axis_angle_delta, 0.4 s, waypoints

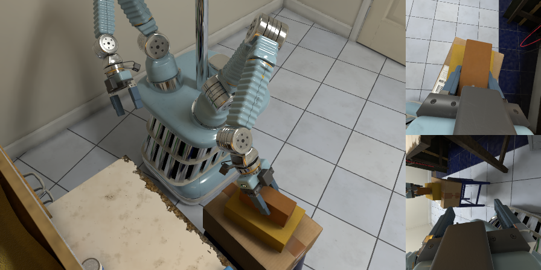R 363 58 697, 19 71 -68, 36 -69 -63, 94. L 281 621 693, -11 61 -79, 99 17 0, 54. Camera 743 838 1562, -43 -47 -77, -73 68 0

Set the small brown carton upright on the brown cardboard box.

right position: 0.0 0.0 0.0; rotation: -0.05 -0.78 0.62 0.1
left position: -0.1 0.0 -0.2; gripper: 5.2
